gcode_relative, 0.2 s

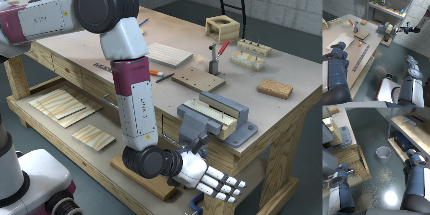R 344 -731 55, 80 -29 -53, -34 -94 0, 126, tips 0 -76 145, 23 74 147, 0 74 146, -23 74 147. L 421 102 335, 30 -88 -38, -92 -37 13, 126, tips 0 76 145, 23 -74 147, 0 -74 147, -23 -74 147. Camera -215 -1090 688, 59 59 -56, 70 -71 -1

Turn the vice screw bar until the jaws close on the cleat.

T1 G91 G1 X0.3 Y12.7 Z-33.4
T2 G91 G1 X0.0 Y-0.1 Z0.0
